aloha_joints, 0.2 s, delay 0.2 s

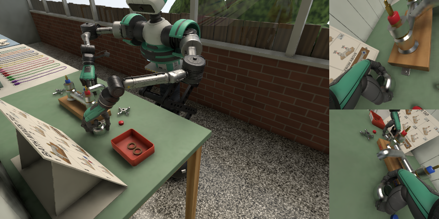R joints 101 59 -95 120 74 -51 22, 490 -98 868, -1 0 -100, 71 70 -1, 48, tips 15 14 124, 24 76 125, 6 77 125, -10 40 59, -21 39 54. L joints 89 45 -74 72 93 -59 -23, 664 207 869, 0 0 -100, -71 70 0, 48, tips 15 -14 124, 24 -76 125, 6 -77 125, -10 -40 62, -21 -39 56. Torso joints 182. Base. Camera 943 839 1380, -61 -56 -56, -66 75 -4
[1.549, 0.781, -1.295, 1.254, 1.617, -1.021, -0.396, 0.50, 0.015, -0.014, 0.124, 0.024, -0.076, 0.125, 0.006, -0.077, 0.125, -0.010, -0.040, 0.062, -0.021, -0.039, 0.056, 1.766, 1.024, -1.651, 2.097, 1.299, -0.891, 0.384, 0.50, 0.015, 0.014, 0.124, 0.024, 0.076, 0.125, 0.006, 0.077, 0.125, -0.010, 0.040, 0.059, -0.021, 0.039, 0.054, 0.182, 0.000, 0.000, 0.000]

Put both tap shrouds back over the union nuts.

[1.652, 0.770, -1.255, 1.277, 1.616, -1.147, -0.327, 0.34, 0.016, -0.025, 0.123, 0.023, -0.070, 0.125, 0.006, -0.070, 0.124, -0.010, -0.041, 0.057, -0.021, -0.040, 0.052, 1.885, 0.998, -1.575, 2.045, 1.484, -1.007, 0.312, 0.34, 0.015, 0.027, 0.123, 0.024, 0.070, 0.124, 0.006, 0.071, 0.123, -0.010, 0.041, 0.056, -0.021, 0.040, 0.052, 0.183, 0.000, 0.000, 0.000]
